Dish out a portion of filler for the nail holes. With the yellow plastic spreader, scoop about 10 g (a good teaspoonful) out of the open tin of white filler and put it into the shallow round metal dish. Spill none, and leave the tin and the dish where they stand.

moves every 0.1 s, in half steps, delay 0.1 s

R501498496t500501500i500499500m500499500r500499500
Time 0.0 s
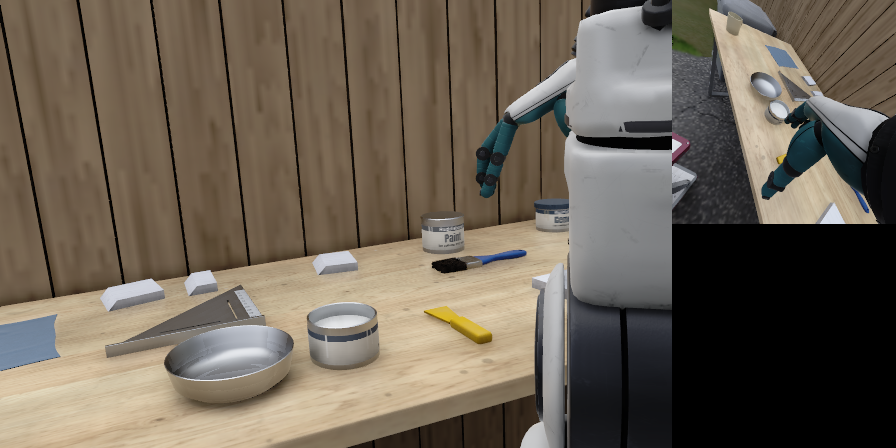C511 R555522399500600500410500544096t515488623i521606624m504606625r487607622e542429316

R500498500500504500500t500512501i500488501m500488500r500488500
R499500504500508500500t500512501i500486501
R497502510500518500500t500514501i500487500m500488500r500489500
R496506515499528502500t500513500i500488500m500488500r500488500
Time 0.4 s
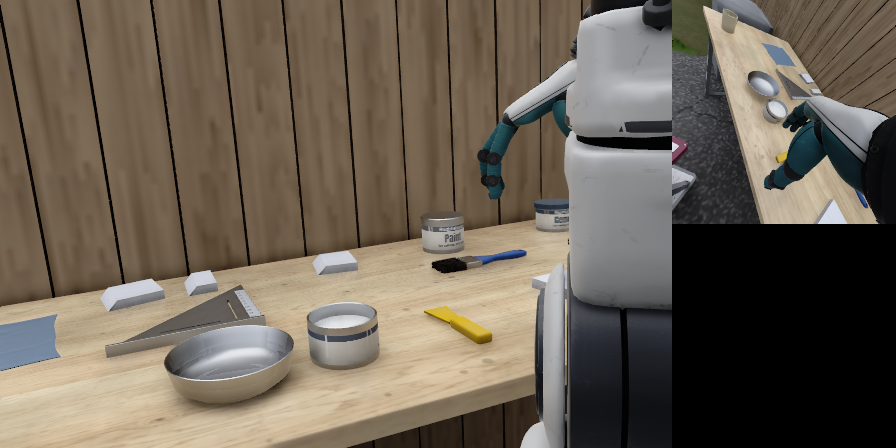C511 R555523400500600500412500547080t515499624i521593625m504595625r487596622e542429315

R494508519499536502500t500511500i500495500m500488500r500488500
R493508523500538500500t500505500i500495500m500495500r500496500
R493508523500538500500i500499500r500497500
R493510523499538502500t500508500i500494500m500499500
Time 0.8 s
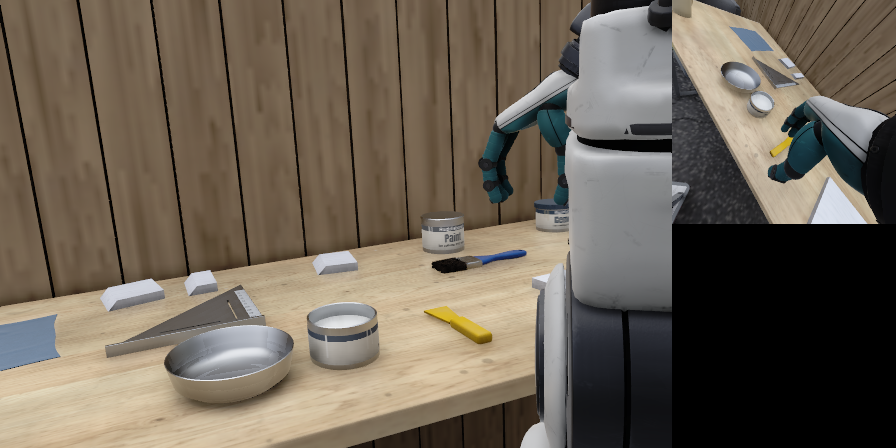C511 R553525405499600499427500568059t515510624i521584625m504584625r487585622e541429314

R493510523499540502500t500501500i500499500m500499500
R494508521500540500500t500509499i500494499m500496499
R494508521502538501500t500497500i500501500m500498500
R493510523501538502500m500499500
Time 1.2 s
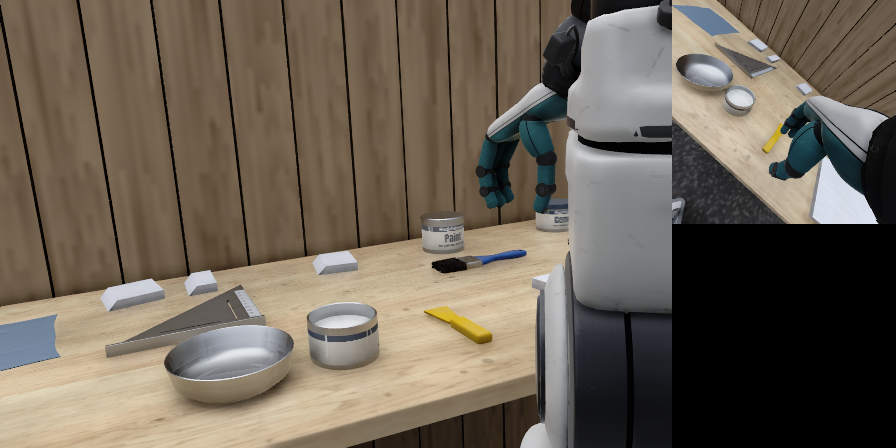C511 R552528411498600498450501586049t515516624i521579625m504582625r488583622e540429313

R493510523499540502500
R493510523500538500500
R491510522502538501500
R491510522502540501500
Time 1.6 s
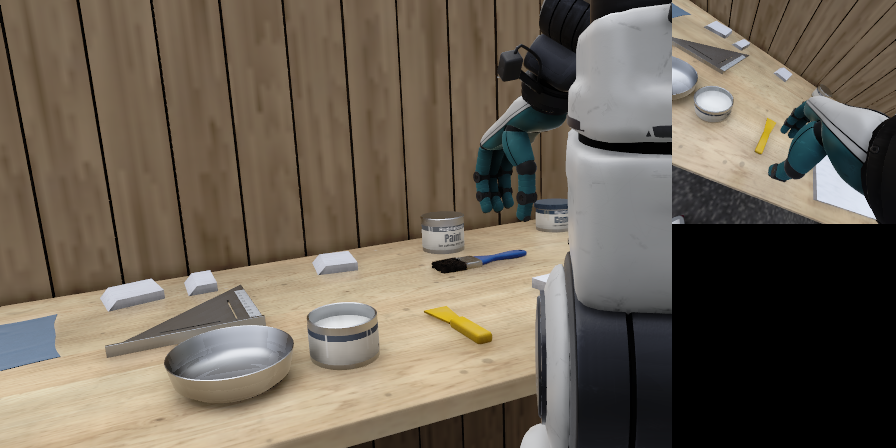C511 R550531416496600499476500597055t515512625i521582625m504582625r488583622e539429313

R494510521499540502500
R494510521499538502500
R494512521502538501500
R494510519502536501500
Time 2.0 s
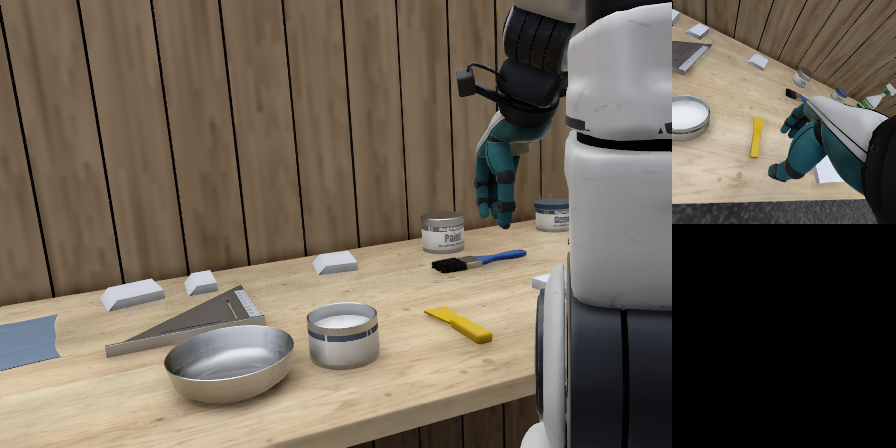C511 R549534421495600500504501600055t515512625i521582625m504582625r488583622e539429316

R494510519502534501500
R495508517501532502500
R496508515501530502500
R496508513499528502500
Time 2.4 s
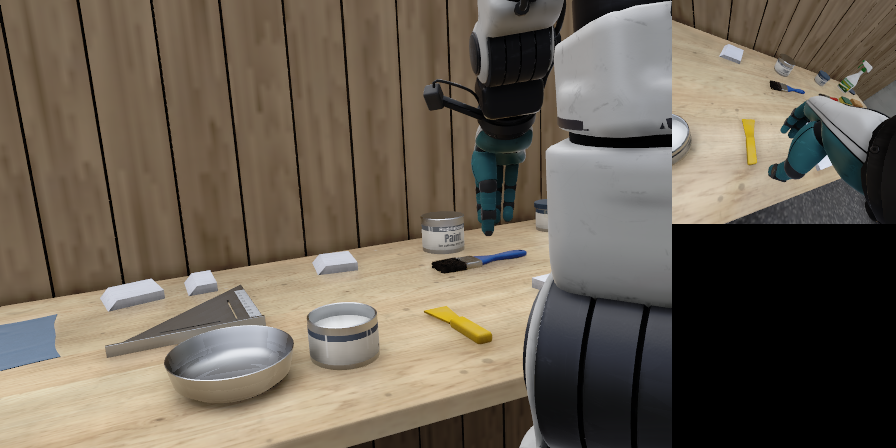C511 R547536426494600502528500596055t515512625i521582625m504582625r488583622e537429320

R494510513500528500500
R494508513500528500500
R494508515502532501500
R494510519502536501500
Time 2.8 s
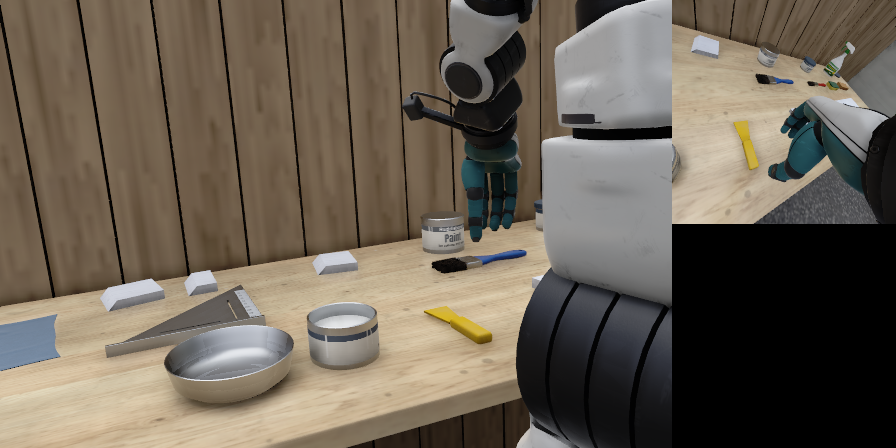C511 R546539429494600502547501588055t515512625i521582625m504582625r488583622e539429325

R493514523504538501500e580514561
R493518523504540501500
R494520521502540501500
R492522519500538500500
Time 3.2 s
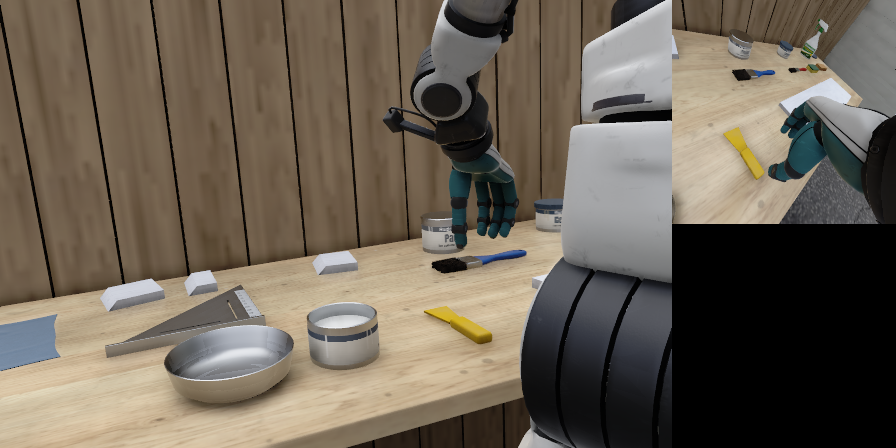C511 R545543435494600506570500571055t515512625i521582625m504582625r488583622e554432337

R494530515500538500500
R494542513502540501500e532538591
R497562512500538500500
R499576512500534500500
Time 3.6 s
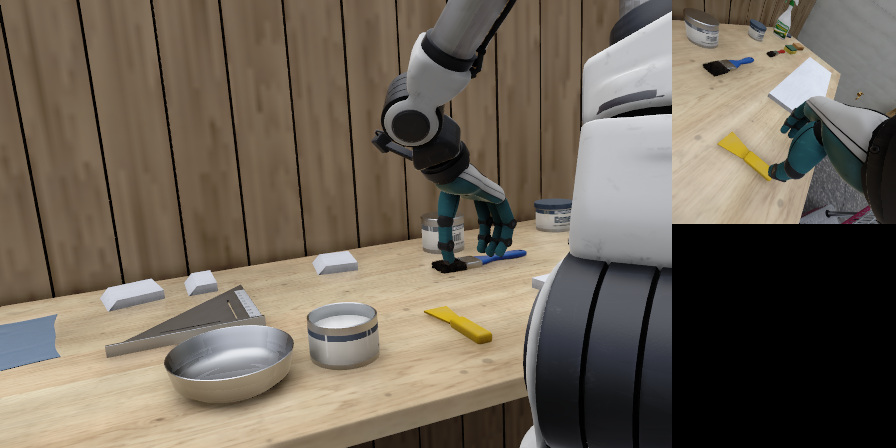C511 R543551439496600508587500549055t515512625i521582625m504582625r488583622e562438354

R496582507500528500500
R497574503500518500500e513550579
R500556500e513540556
R502534499
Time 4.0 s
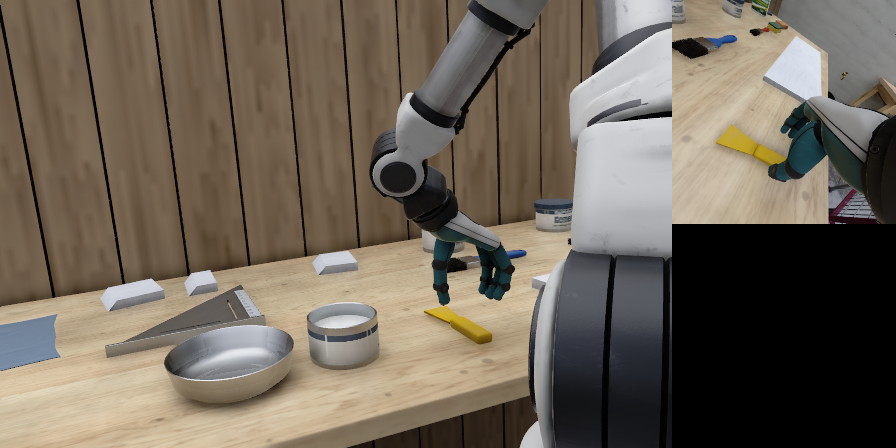C511 R543568441497600508594500533055t515512625i521582625m504582625r488583622e565448373

R499514496
hold
hold
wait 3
R503494497
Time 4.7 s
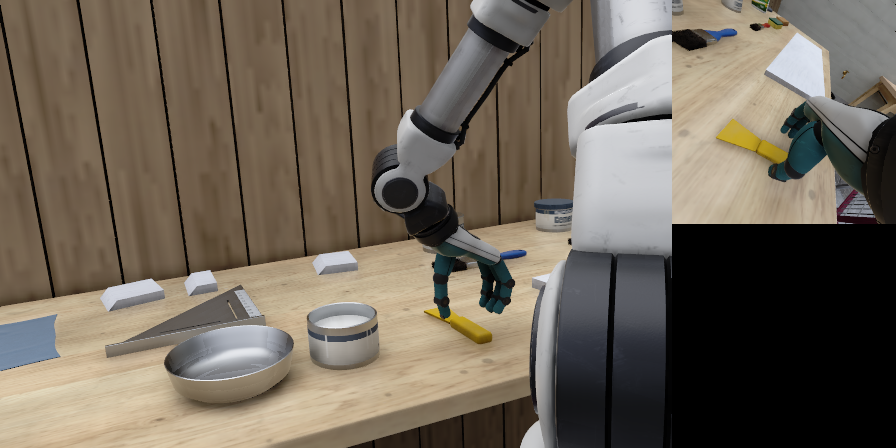C511 R543571440497600508594500533055t515512625i521582625m504582625r488583622e565451377

hold
R501494496
hold
hold
R501510498t500505500i500495500m500495500r500495500
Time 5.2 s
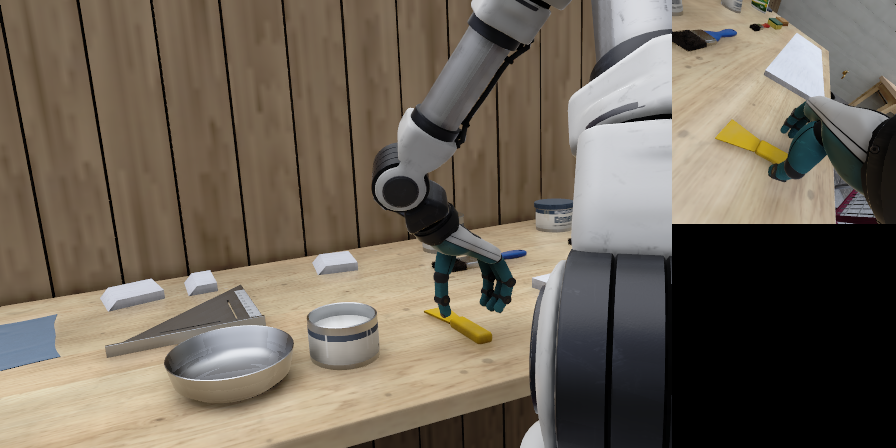C511 R543571440497600508594500533055t515512625i521582625m504582625r488583622e565451377

R501522498502502501500t500512500i500488500m500488500r500488500
R501528498t500512500i500488500m500488500r500488500
R499526498t500511500i500488500m500488500r500488500
R501520498t500511500i500489500m500489500r500488500
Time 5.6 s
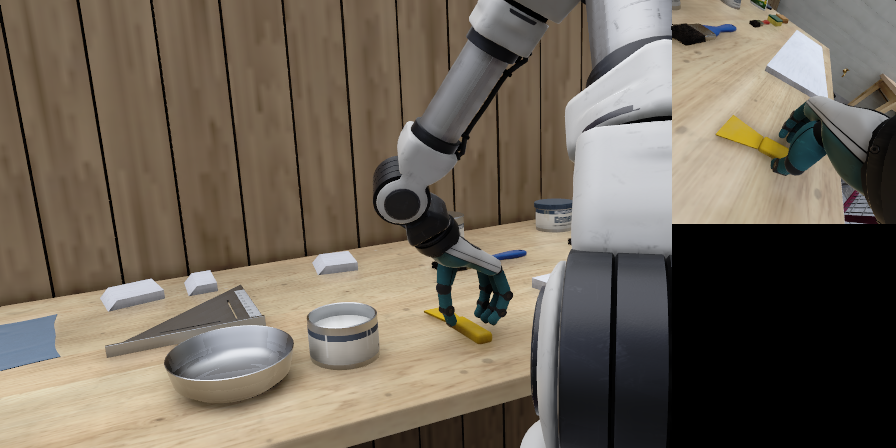C511 R543576440497600509595500532033t515522625i521570625m504570625r488571622e565453380

R501512496t500509500i500494500m500495500r500494500
R501504496t500500499i500499500m500499500r500494500e508510509
Rt501515495i500492497m500497498r500497499
Rt503529489i499484494m500492497r500496498
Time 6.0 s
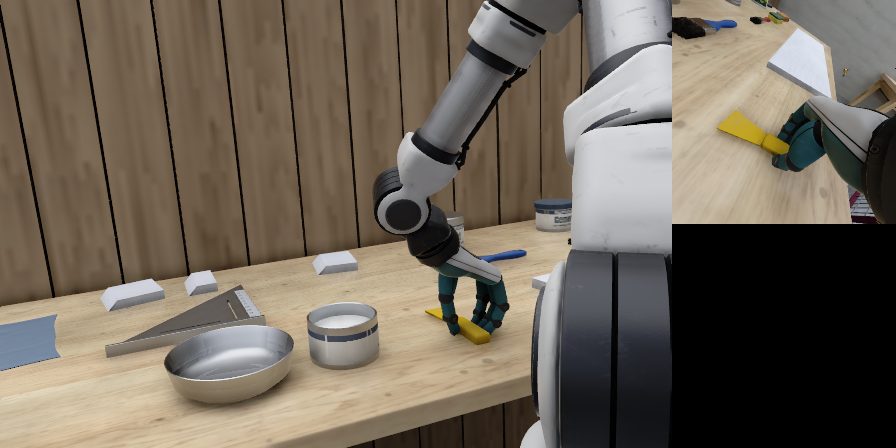C511 R543579440497600509595500532023t515526625i521565626m504565626r487563622e566455382

Rt504539482i499478491m500489495r501494498
Rr501495498
Rt504539482i499477490m501489495
Rt504538482
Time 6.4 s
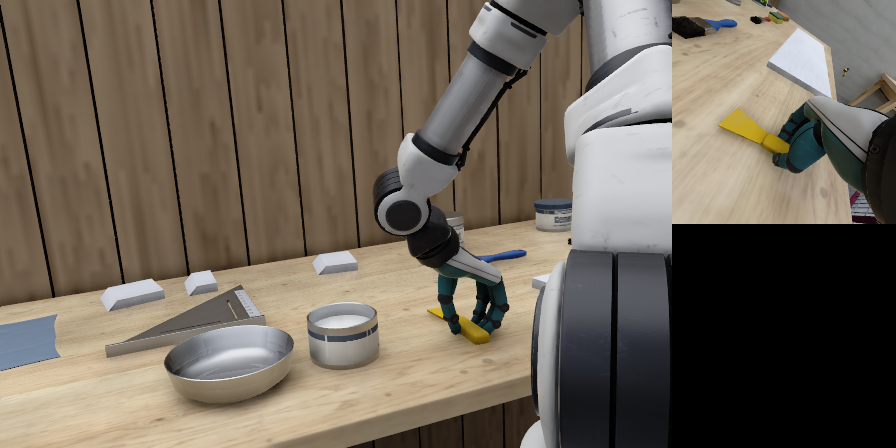C511 R543579440497600509595500532019t516529624i521564625m503563625r488562621e566456383

Rt503537483i499477491m501489496
Rt503535484i500478491m501490496r500496499
Rt502534485i499479492r500497499
R501496498t502532487i499480493m500491497
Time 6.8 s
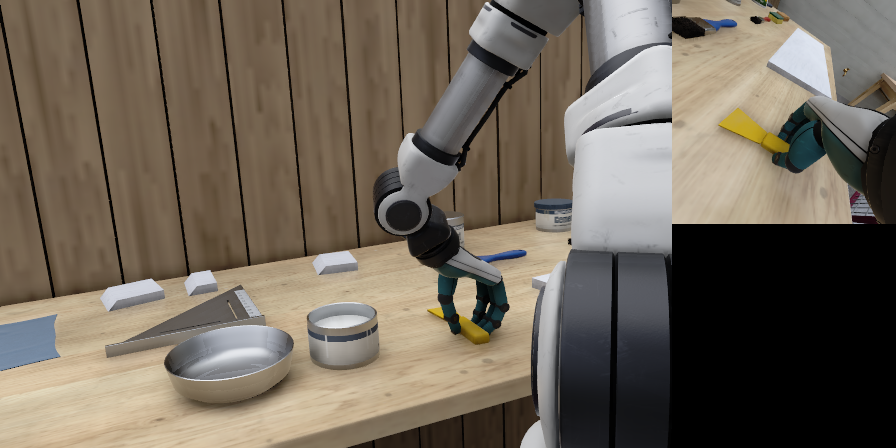C511 R543579440497600509595500532019t516529624i522564625m504563625r488562621e566456383

R501490498t501531488i499481493
R501480498t501530488
R497458495496498499500t501529488
R496434493493496496500t501528489i498482493m501492496
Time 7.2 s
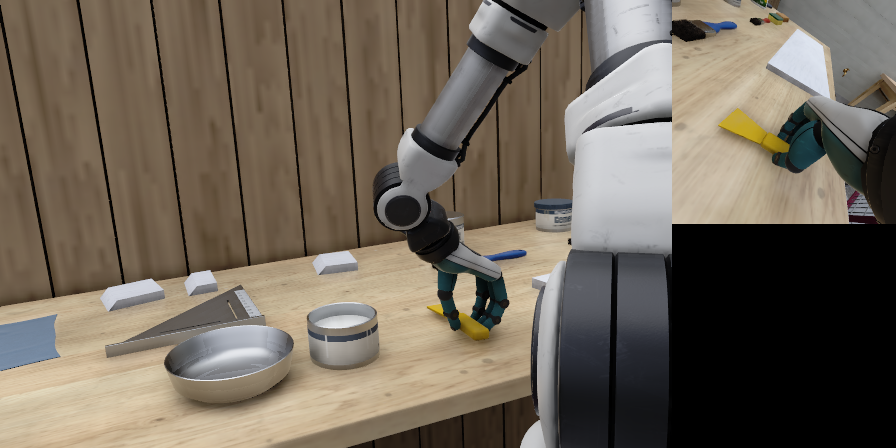C511 R543576440497600508595500533020t516529624i522564625m504563625r487562621e566455381

R491414487487494494500t500528490i498482494m501492497e489462451
R484404483481492494500e490464449
R476408476473490492500t501529489i500481494e483470460
R465418469470488489500e476480474
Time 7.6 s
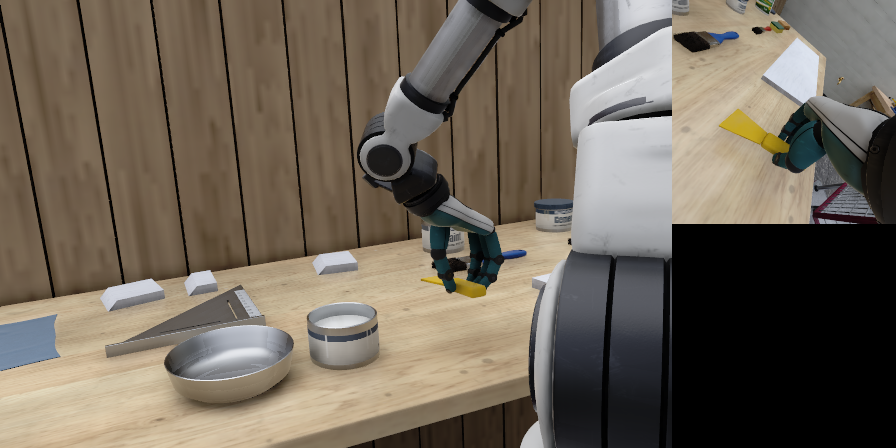C511 R540559437501600497593500537020t516529624i520564626m504563625r487562621e564447371

R458436465468486487500e477492493
R453448461468486487500t500528490i499482494r500497499e477500508
R448460458467488486500t500527490i499483494e473506521
R445468459467488484500e470512531
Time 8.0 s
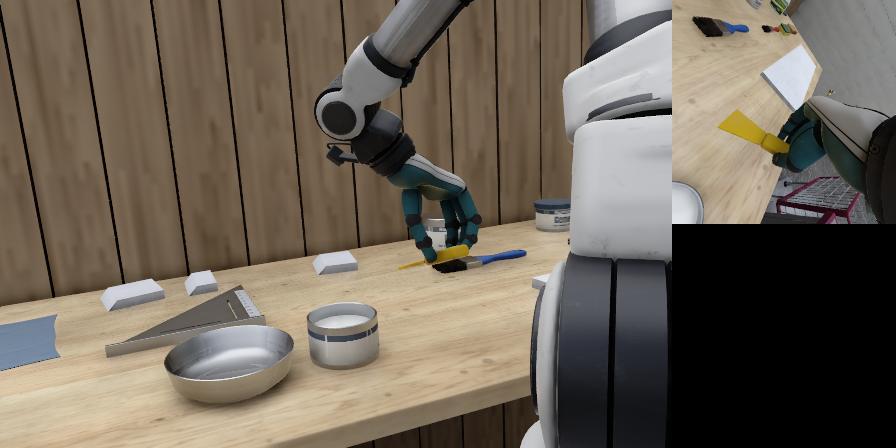C511 R531546429512596475589501546020t516528624i522564626m504563625r487563621e558444368

R445474461469488485500t500526490i499484494m500493497e470518539
R443478460469488485500t500526491r501497499e466522544
R444486463470488483500e461528547
R443492467470488483500t501528490i499483494m500492497e447526545
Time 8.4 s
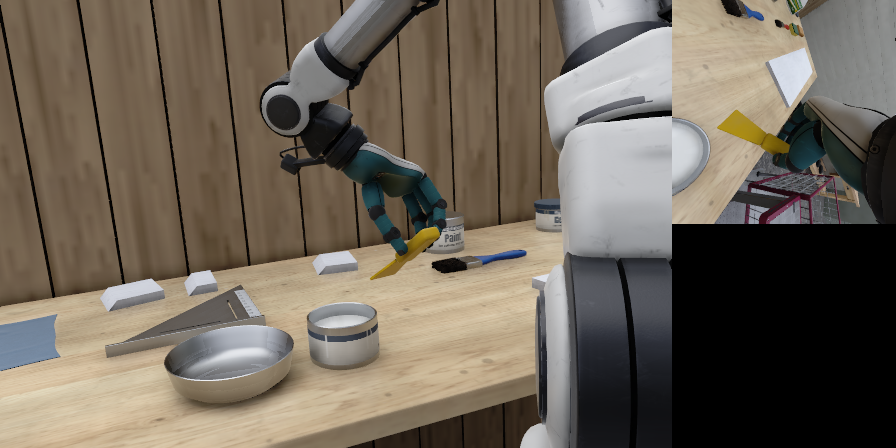C511 R520541420525586456585502553020t515528624i521563626m504563625r488563621e552446374

R448498470472490483500e437524536
R452502473473490484500e433522530
R465506484482492489500e448518522
R478506489490494493500e464514515
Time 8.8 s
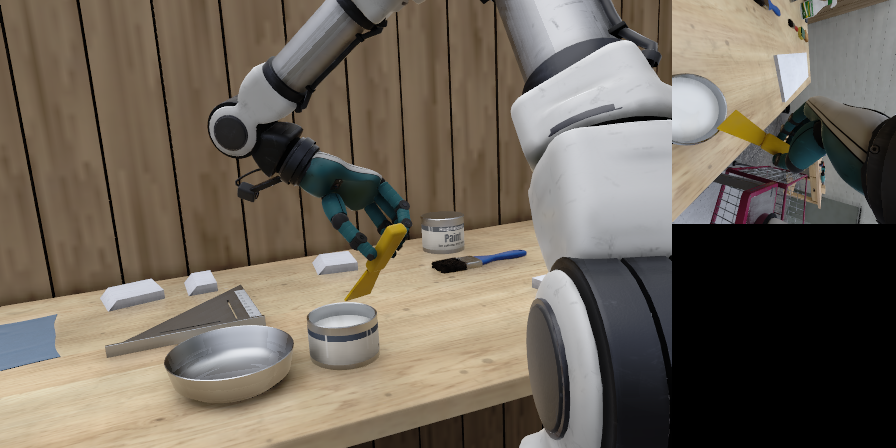C511 R509541414539572443580504559020t515528624i522563626m504563625r488563621e540451382

R492502493495498496500e483508510
hold
hold
R502510501502502501500e487502500
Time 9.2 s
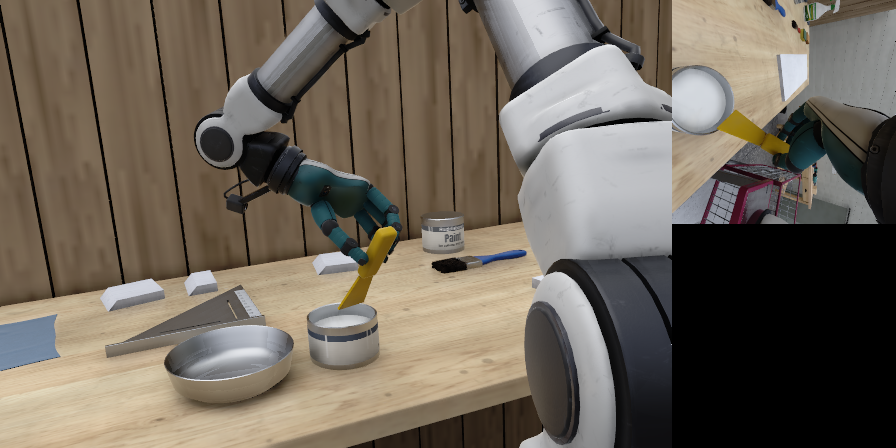C511 R507542413542569441580504560020t515528624i522563626m504563625r488563621e535453384

R503524505e479504502
R498532506
R496532505
R496530505502500501500
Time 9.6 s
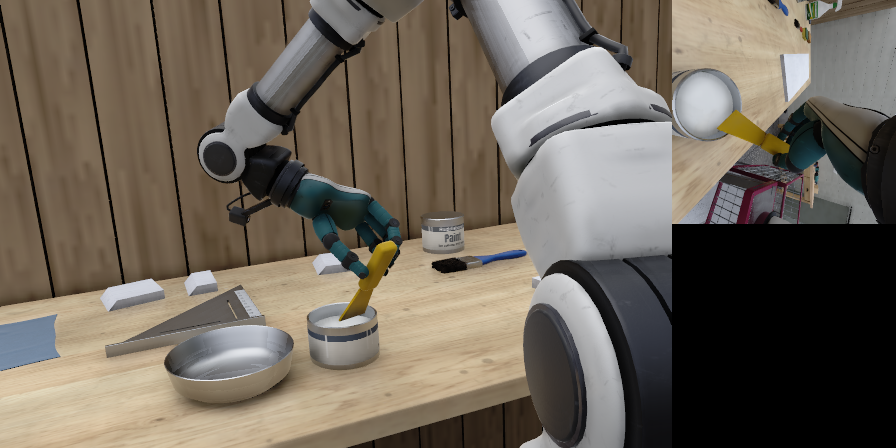C511 R507547415541569441580503560020t515528624i522563626m504563625r488563621e532454384

R496528505504500501500
R494524505507500504500
R494522507508500507500
R494520507510500507500
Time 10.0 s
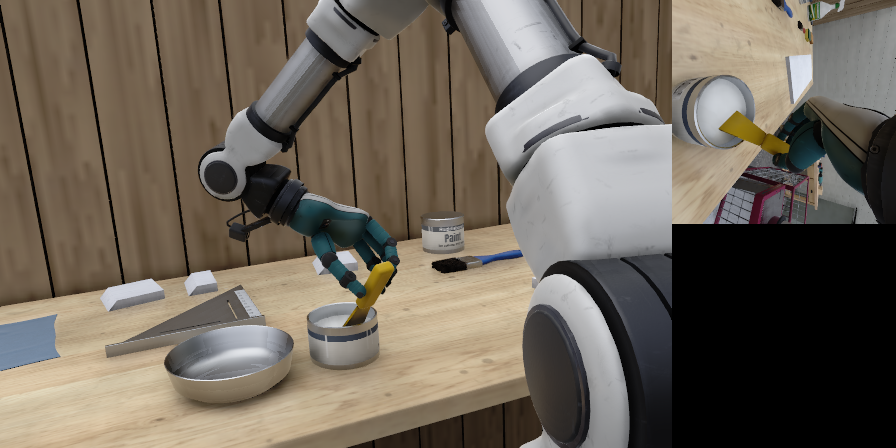C511 R506554417540572443580503560020t515528624i522563626m504563625r488563621e530457388

R494516507510500507500
R494512507514500508500
R496508507516500511500
R496506505517500513500e513490491
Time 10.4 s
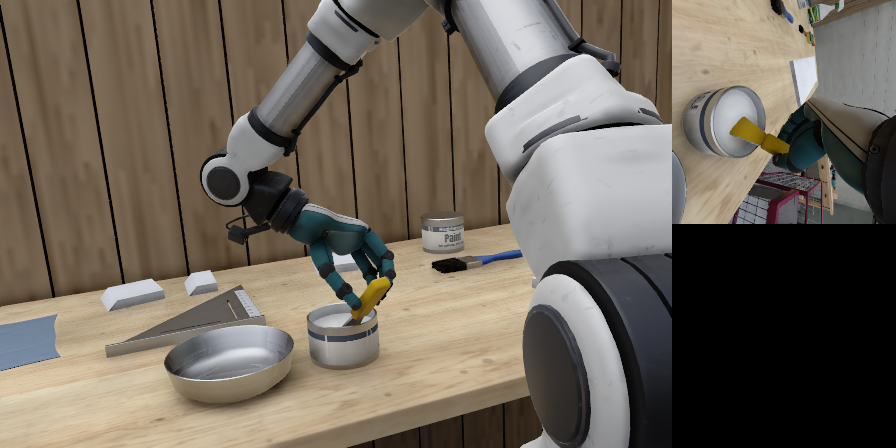C511 R504558419536578449580502560020t515528624i522563626m504563625r488563621e530457388

R497506503519500514500e516488488
R498504499521500514500
R501502498521500514500
R504498495521500514500
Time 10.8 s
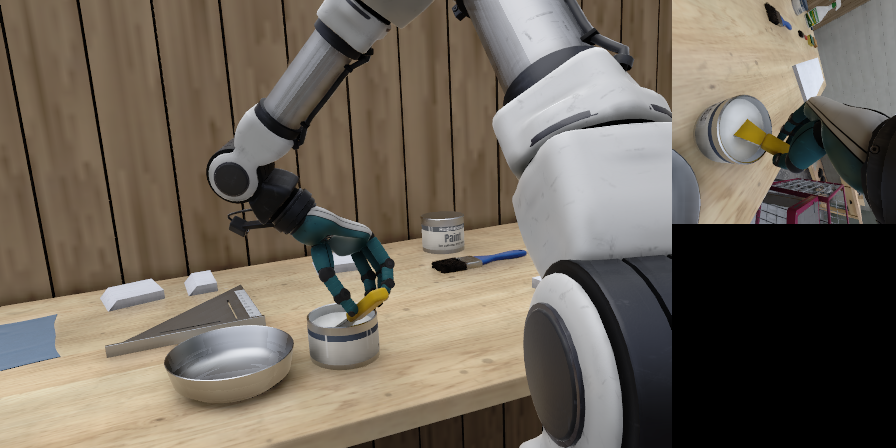C511 R503560420527588461580502560020t515528624i522563626m504563625r488563621e533454385

R504494493519500514500
R505492491519500514500
R507492490521500514500t502528489r500498500
R508488488521500514500
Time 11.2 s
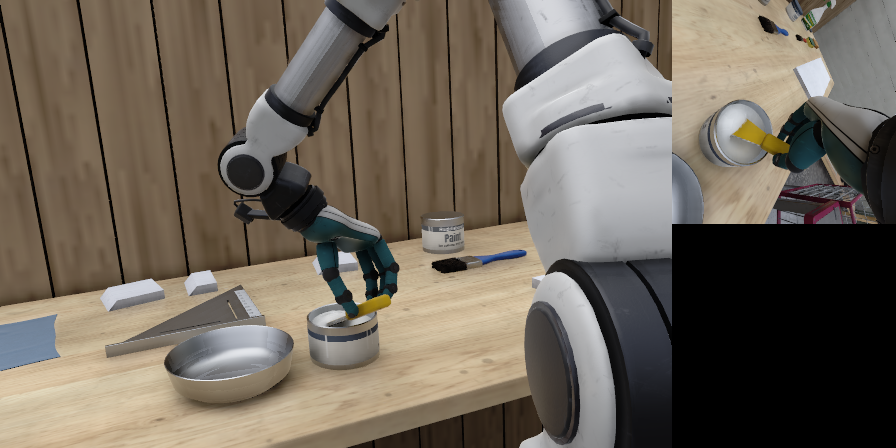C511 R504560420518595473580502560020t515528624i522563626m504563625r488563621e535448377

R508486488519500514500
R508484488519500514500t502529489i498482493r500496499e514476458
R508480488519500512500
R507476490516500511500
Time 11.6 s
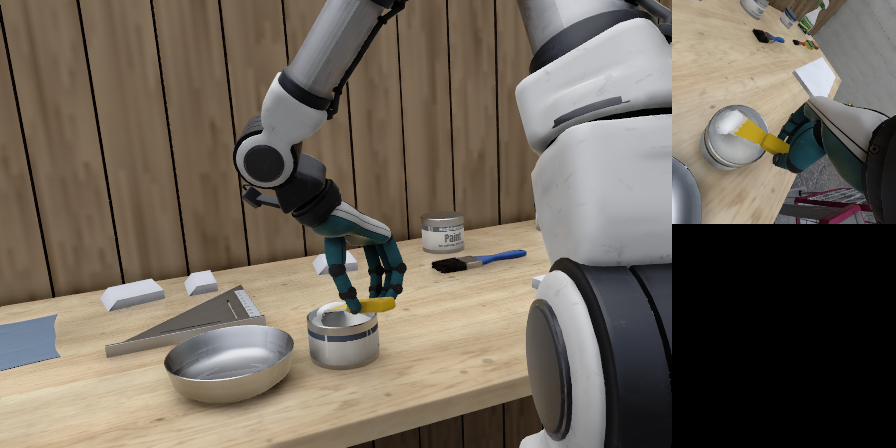C511 R505558418509599487579501561020t515528624i520564626m504563625r488563622e538442368

R505476491512500510500
R504484493
hold
hold
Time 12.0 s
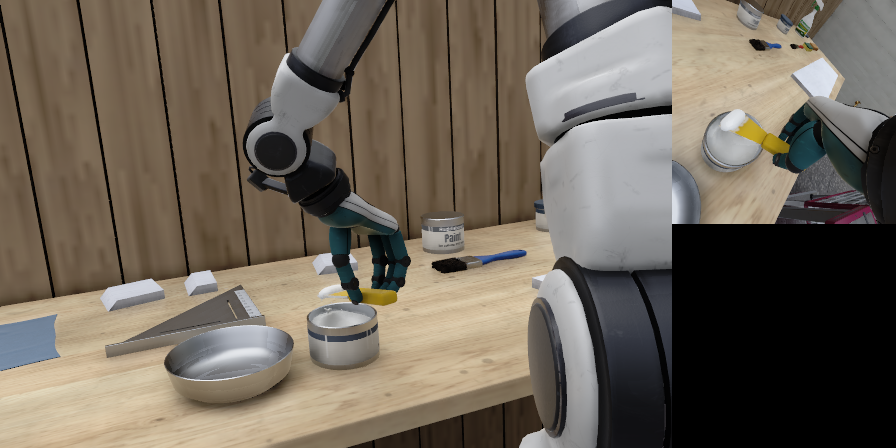C511 R505555417504600494579501561020t515528624i520564625m504563625r487562622e539438359

hold
hold
hold
hold
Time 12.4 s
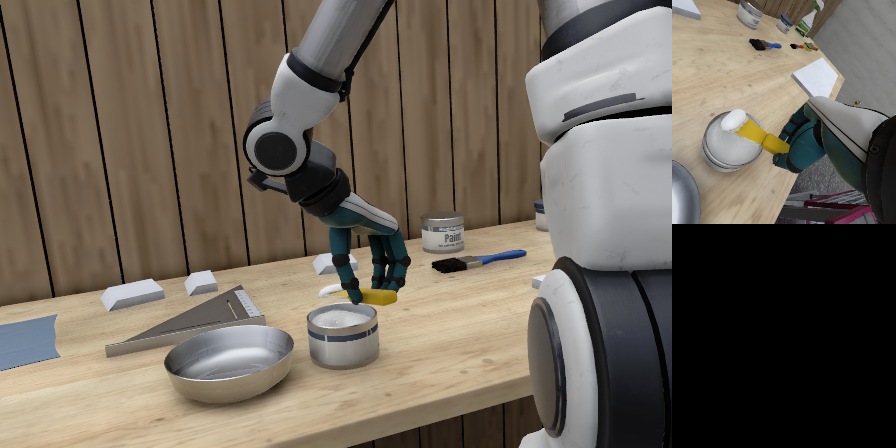C511 R505555417504600494579501561020t515528624i520564625m504563625r487562622e539438359

hold
hold
hold
R490494493499500498500
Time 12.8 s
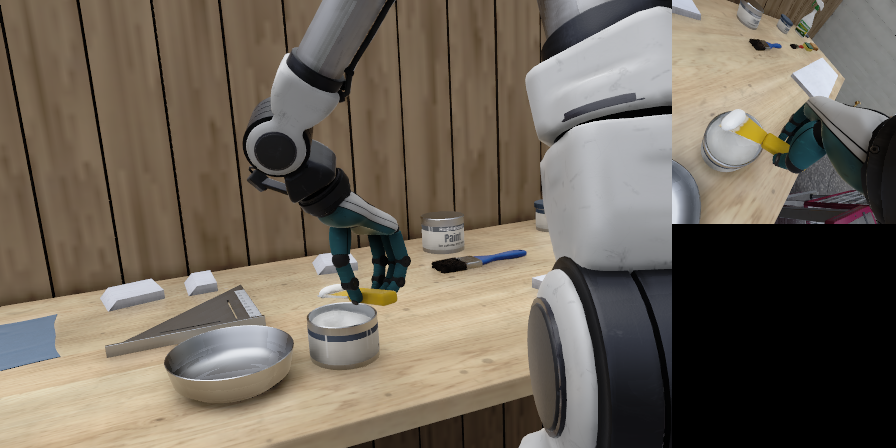C511 R505555417504600494579501561020t515528624i520564625m504563625r487562622e539438359

R475490486495500494500
R450484477488500492500
R432480470481500488500
R417476463476498483500e460534559
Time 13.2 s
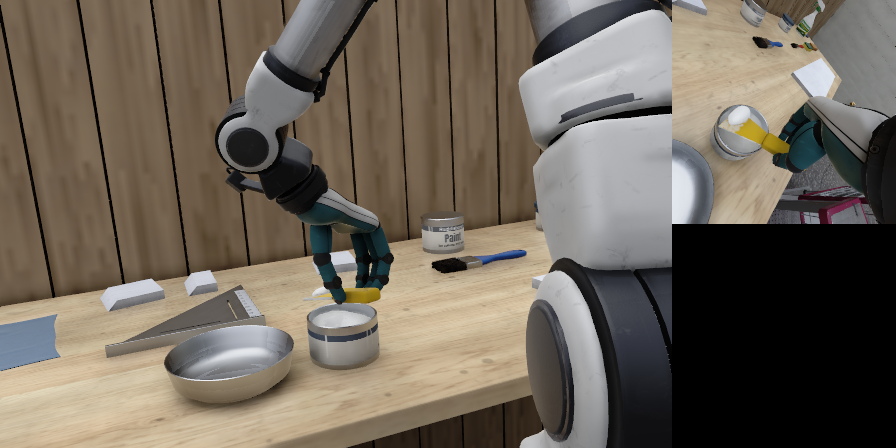C511 R498553414508599487579501561020t515528624i520564625m504563625r487562622e537439362

R413476464472498481500
R411478468468500480500
R418480474469500478500
R428486483469498478500t501529489i501481493
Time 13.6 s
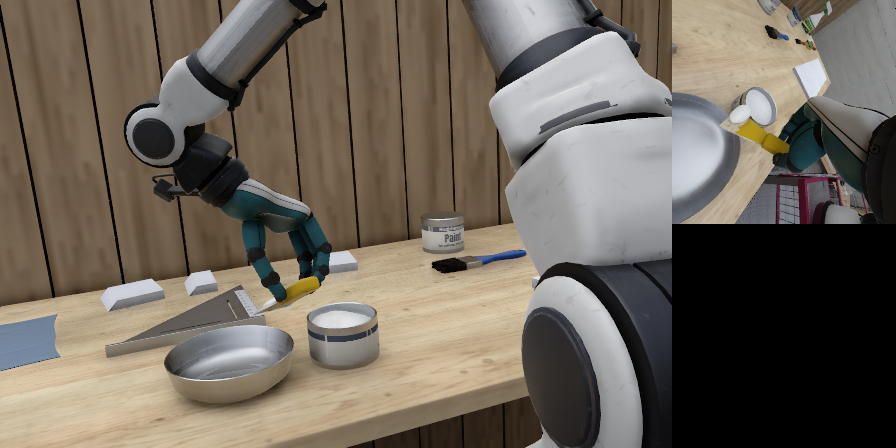C511 R480548407522592468579502561020t515528624i520564625m504563625r487562622e526447374

R438494492467498478500
R451504503467500478500e429566550
R462512508467500478500e424560532
R473520515469500478500e421556521
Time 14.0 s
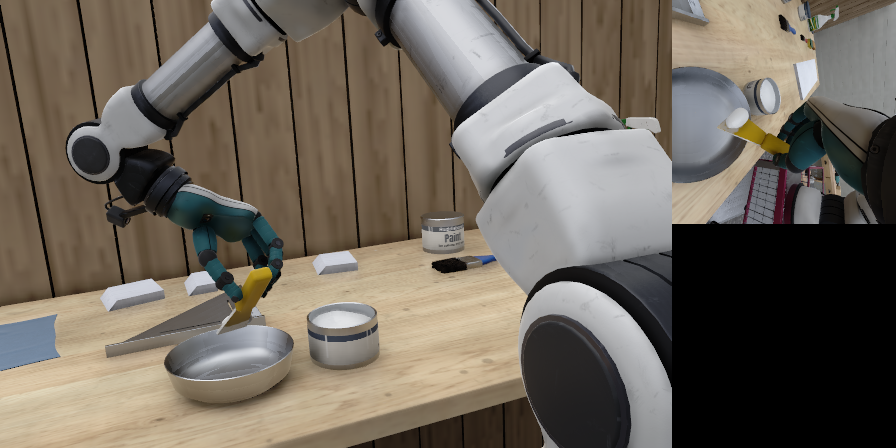C511 R468548405536577448579504561020t515528624i522563626m504563625r487563622e511459385

R480528519469500478500e423558515
R484536520471500479500e419560508
R486536519476500483500e415550490
R490532514483500487500e430538484
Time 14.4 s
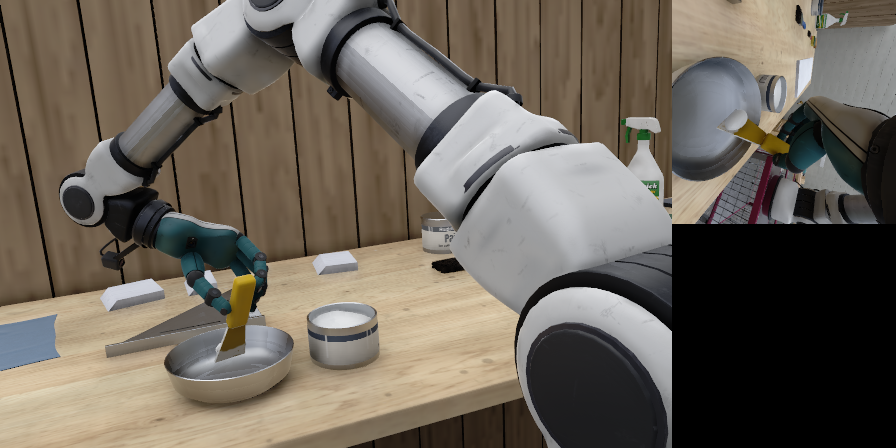C511 R464554409547557433580505560020t515528624i522563626m504563625r488563622e495471388

R494524507490498493500t501528490i498482493e453528489
R499516502e475516493
R500508500501500498500e485508494
Re491504495
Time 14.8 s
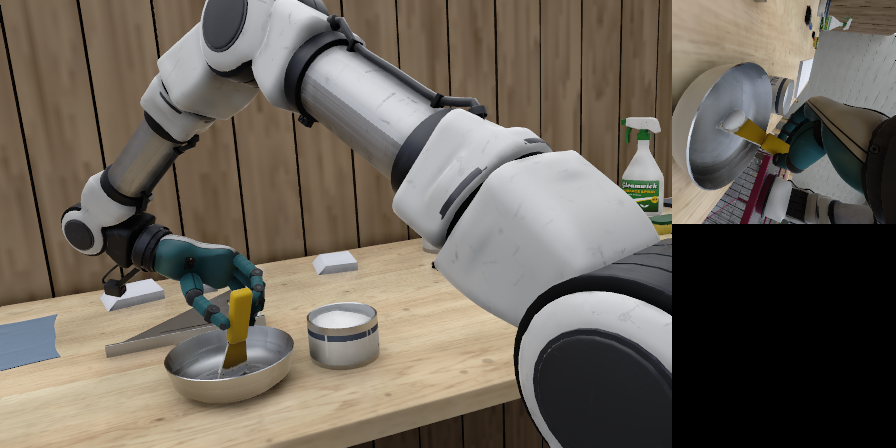C511 R463559411550550429580505560020t515528624i521563625m504563625r487563622e484477385

R501498498500500500500
R503492497
R504488495e495492488
R504484493e490488483
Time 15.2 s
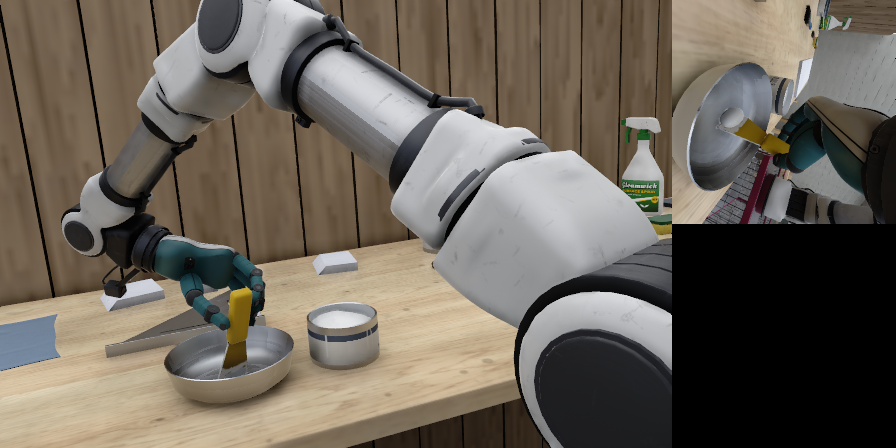C511 R463558411550550429580505560020t515528624i521563625m504563625r487563622e483477385

R502484492e490490483
R503492497e491498489
R500502500e488504492
R498508501
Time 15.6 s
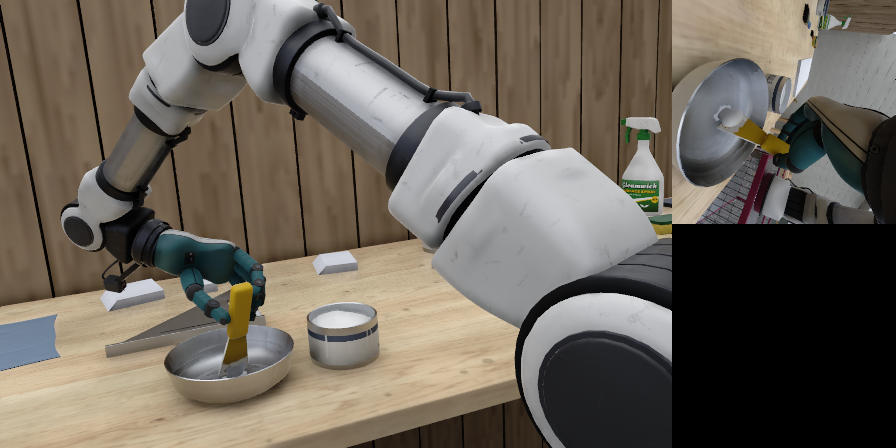C511 R464557410550550429580505559020t515528624i521563625m504563625r487563622e482475381

R498510501
hold
hold
R502494494
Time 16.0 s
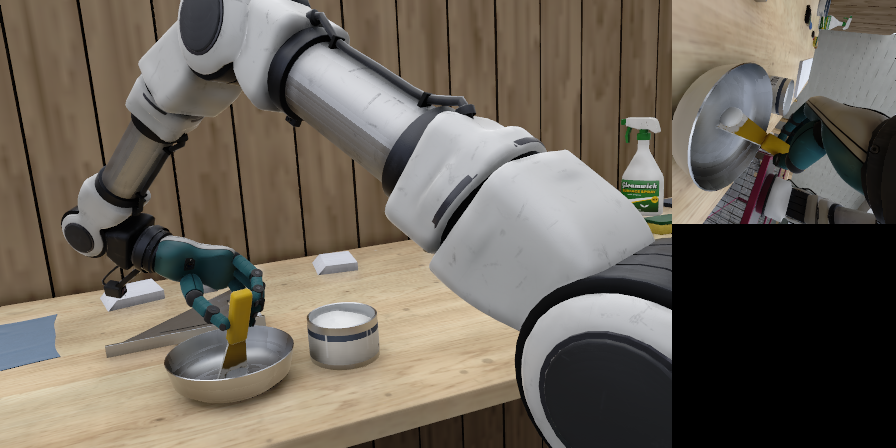C511 R463559411550550429580505560020t515528624i521563625m504563625r487563622e480477381

R504488493
R504482493
R504480493
R507476490502500501500
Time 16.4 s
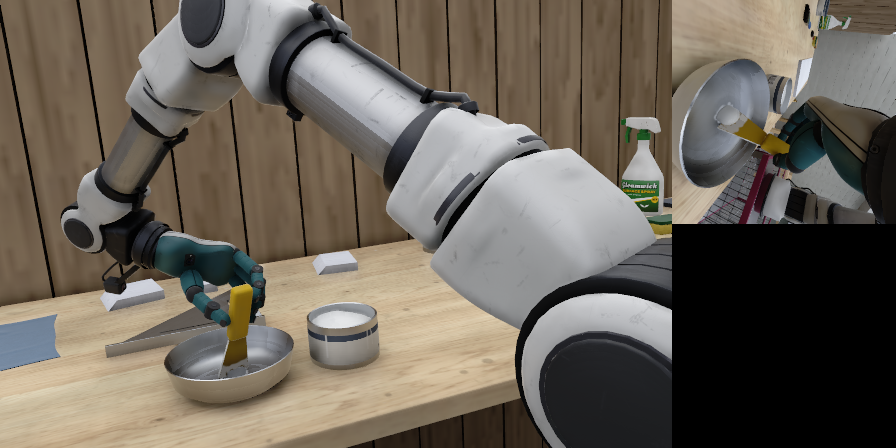C511 R464557410550550429580505560020t515528624i521563625m504563625r487563622e481475380

R508472486503500503500
R509466484505500504500
R511464484507500504500
R510464486510500507500
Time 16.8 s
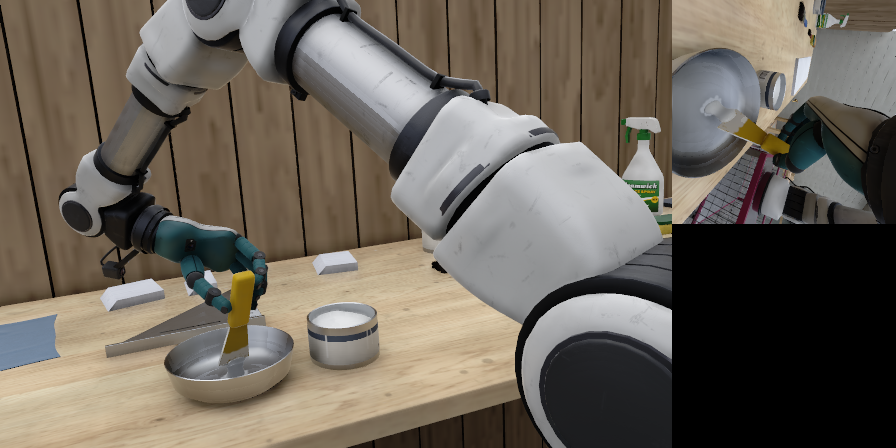C511 R465551408549553430580505560020t515528624i521563625m504563625r487563622e483470377

R508470488510500507500
R505480491507500504500
hold
hold
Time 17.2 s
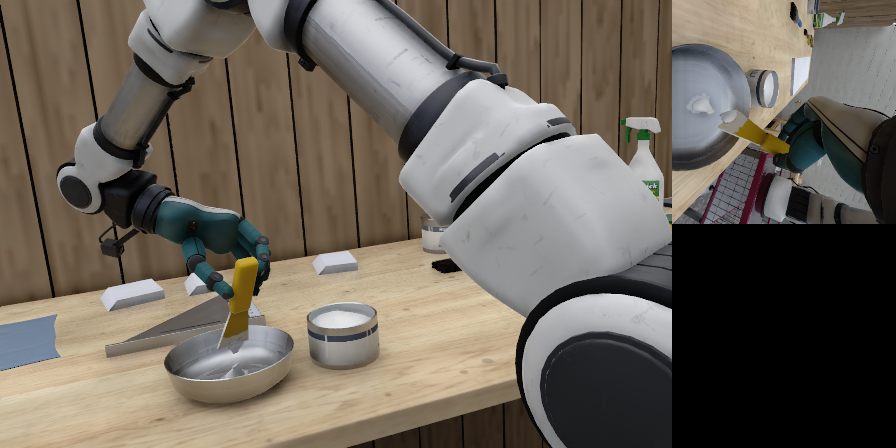C511 R466547406547559434580504560020t515528624i521563625m504563625r487563622e487463373

hold
hold
hold
hold
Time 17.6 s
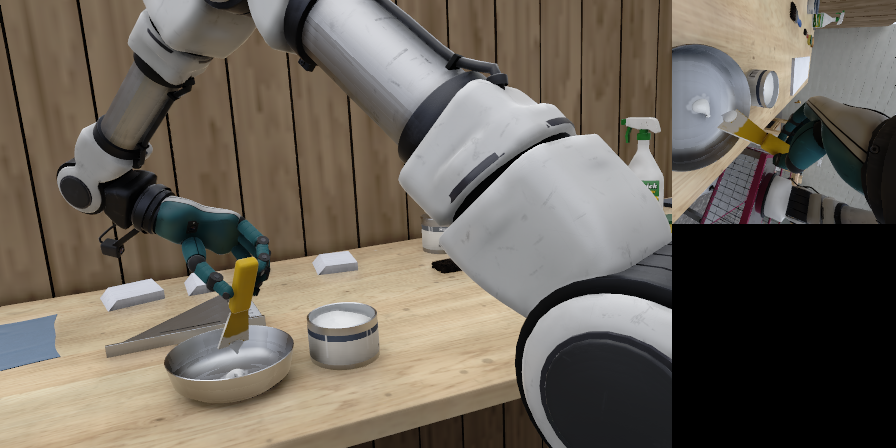C511 R466547406547558434580504560020t515528624i521563625m504563625r487563622e487463373

hold
hold
hold
R497502503498498499500
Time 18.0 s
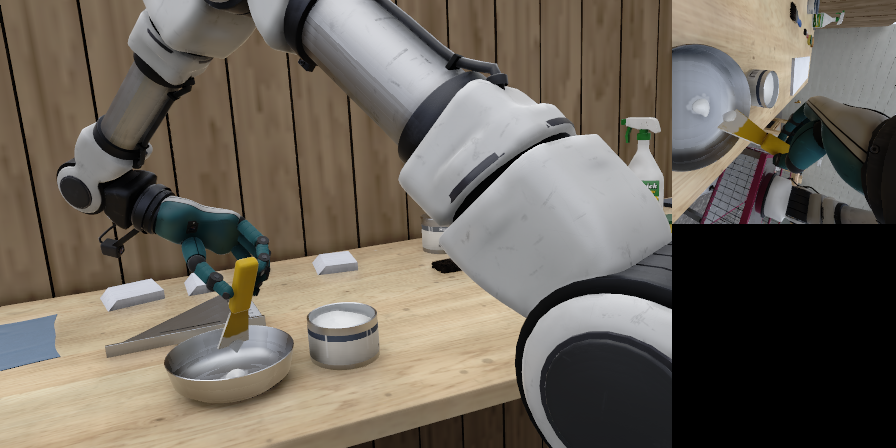C511 R466547406547558434580504560020t515528624i521563625m504563625r487563622e487463373

R491510508497498497500
R485524514494496492500
R484532520493494490500
R484536520493494490500e456554514
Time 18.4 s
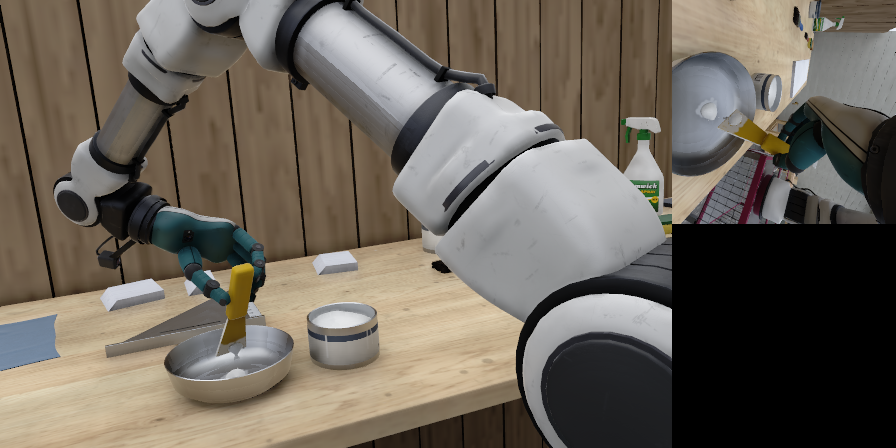C511 R464551409550554433579503562020t515528624i521563625m504563625r487563622e484467375

R487532515494496492500e460546507
R491526508495496494500e470536504
R498518506497498497500e479524500
R498510499e483514495
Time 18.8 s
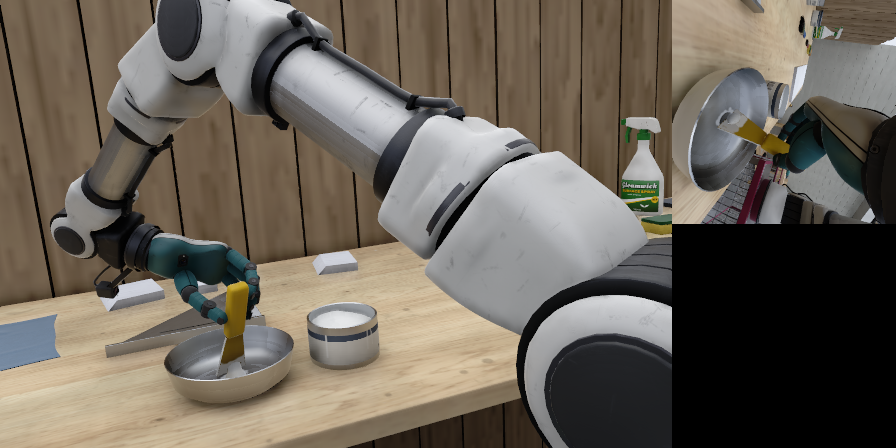C511 R462558412555548432577502564020t515528624i521563625m504563625r487563622e476477378

R499504498e487508494
R501500498e493504496
hold
Rt503529489r500495498
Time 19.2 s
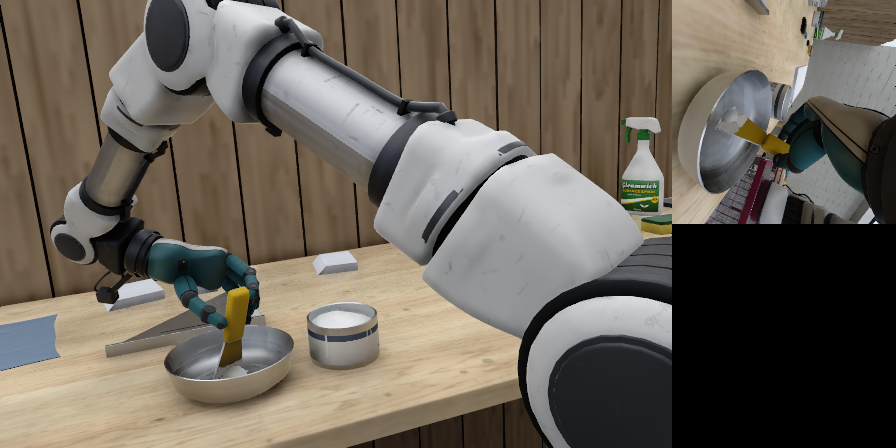C511 R462559413555548432577502564020t514528624i521563625m504563625r487563622e474479376

hold
R503492497
R504488495
R504482493
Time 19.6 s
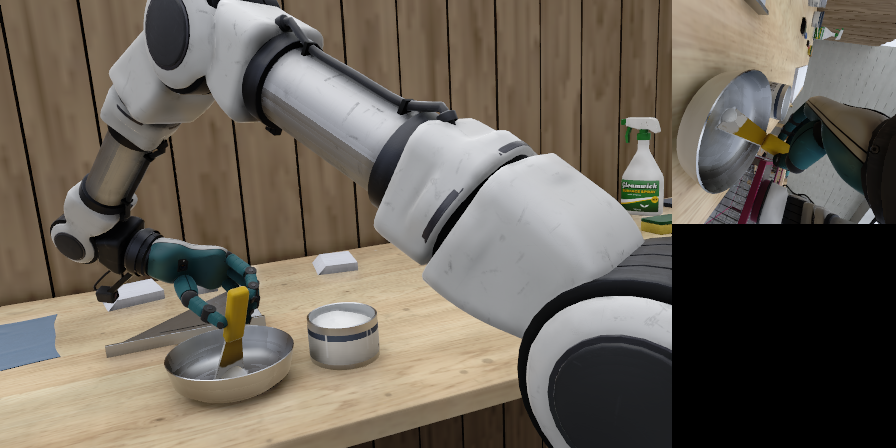C511 R462558412555548432577502564020t515528624i521563625m504563625r487562622e474478376

R505480491
R507476490502500501500
R510474488504500501500
R511466484505500504500
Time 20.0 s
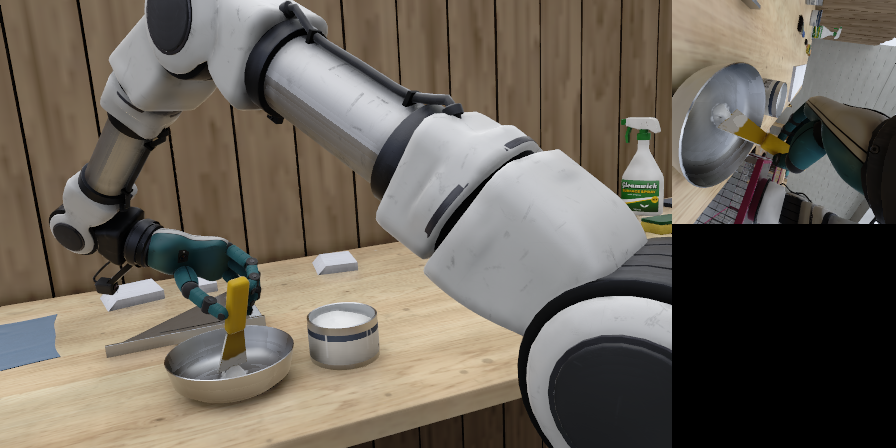C511 R463555411555549432577502564020t515528624i521563625m504563625r487562621e475475375

R511462484507500506500r501497499
R510464486508500507500
R510470488510500507500
R505480491
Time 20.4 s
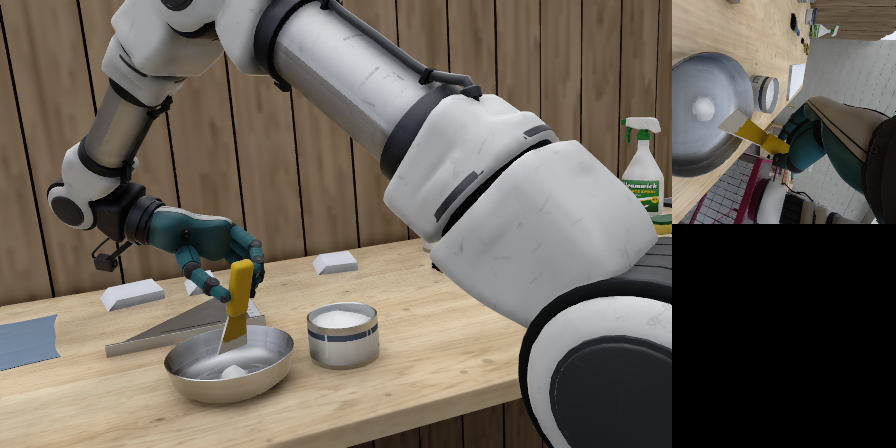C511 R465548409553555435577501564020t515528624i521563625m504563625r488562621e479468370

hold
hold
hold
hold
